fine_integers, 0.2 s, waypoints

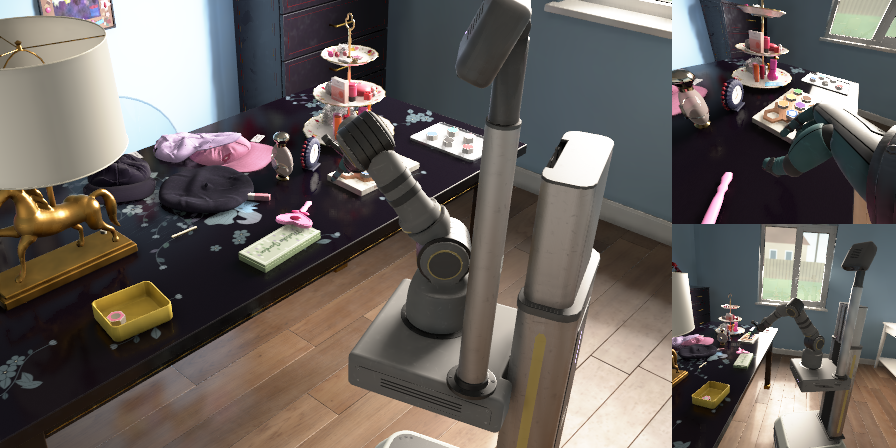R 444 -341 99, 61 -9 -79, -15 -99 0, 24, tips 13 14 105, 13 65 105, 5 36 62. Base. Camera -301 1211 988, 38 -77 -52, -90 -44 0
44390,-34148,9860,29187,-2264,10009,2447,1298,1360,10462,1274,6496,10491,533,3638,6188,0,0,0

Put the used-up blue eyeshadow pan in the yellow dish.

42264,-41070,10046,28774,-3610,9859,2476,1307,1337,10463,1278,6446,10493,535,3652,6133,-3,1,0
